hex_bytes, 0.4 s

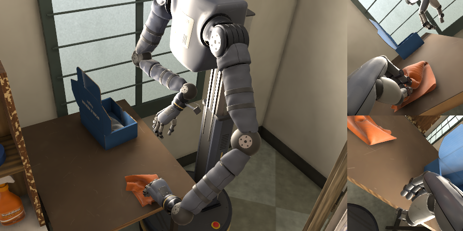R 32 1027 1191, -3 100 2, -85 -2 -53, 26, tips 15 26 124, 21 67 125, 4 68 125, -12 67 122, -28 70 109. L 0 1055 881, -31 84 45, 43 54 -72, 0, tips 15 -38 124, 24 -49 125, 4 -48 125, -13 -48 121, -28 -50 109. Base. Camera 1086, 4 61 79, 100 -7 0

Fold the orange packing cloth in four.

800800800800800800BA5800800800800800800800800800800800800800800800800800800800800800B2F7DF97C8608076A182E8006F58198047397FF8087537FA800800800
